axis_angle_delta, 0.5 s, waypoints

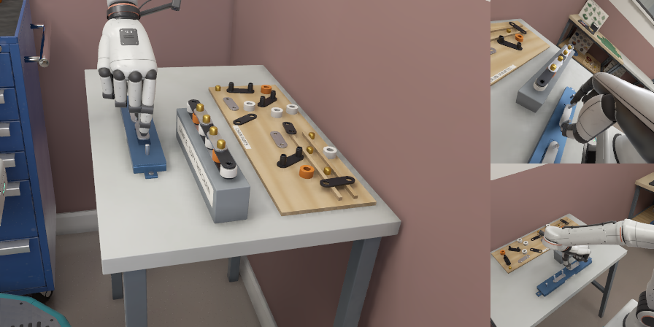R 479 47 914, 0 0 -100, -1 -100 0, 33, tips 21 30 176, 21 105 178, 9 64 89, -14 60 79, -31 60 72. Base. Camera 373 -928 1392, 28 81 -51, 96 -28 8

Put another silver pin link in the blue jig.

position: 0.2 0.2 -1.0; rotation: 0.53 -0.58 -0.62 0.7; gripper: 1.8; thumb: 0.1 0.9 -0.2; index: 0.1 -1.0 -0.1; middle: 0.0 0.0 0.0; ring: 0.0 0.0 0.0; little: 0.1 0.0 0.0
base: 0.0 0.0 0.0
